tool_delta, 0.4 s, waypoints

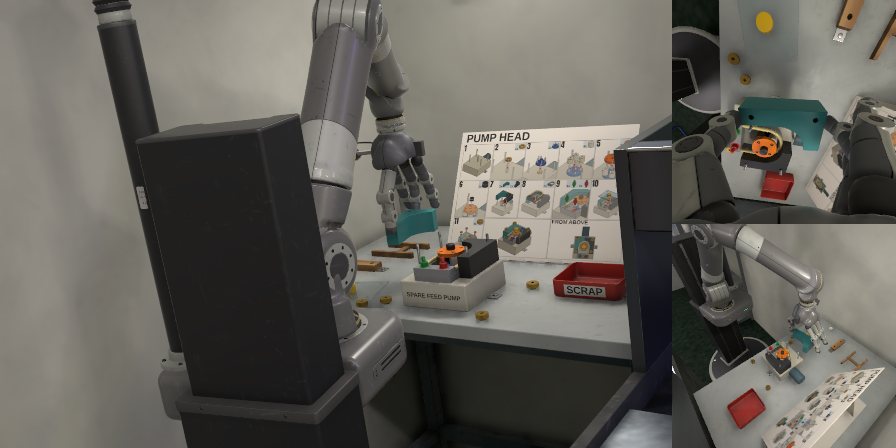R 72 434 1763, 0 100 -1, 46 1 89, 109, tips 0 -69 176, 30 103 174, 0 63 178, -30 101 174. Camera 597, -4 24 97, 99 16 0

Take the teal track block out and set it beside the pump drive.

R524508576499500499486t500523500i500505496m500466497r500495502
